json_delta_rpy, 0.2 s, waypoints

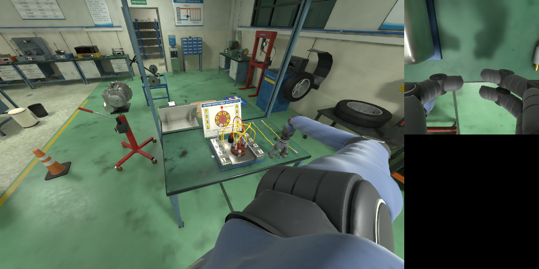R 296 -1018 856, -2 3 -100, -49 -87 -1, 25, tips 0 -25 158, 15 23 160, -15 23 160. Base. Head -40 39. Camera 116 -68 1732, 59 -49 -64, -64 -77 -1

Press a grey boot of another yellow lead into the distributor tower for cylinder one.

{"arm": {"position": {"x": -0.4, "y": -0.5, "z": -0.4}, "thumb": {"thumb_x": 0.0, "thumb_y": -0.8, "thumb_z": 0.4}, "index": {"index_x": 0.0, "index_y": 0.8, "index_z": -0.2}, "middle": {"middle_x": 0.0, "middle_y": 0.6, "middle_z": -0.2}}, "base": {"forward": -21.0, "left": -28.7, "turn_left": 1.0}, "head": {"pan": 0.1, "tilt": 0.0}}
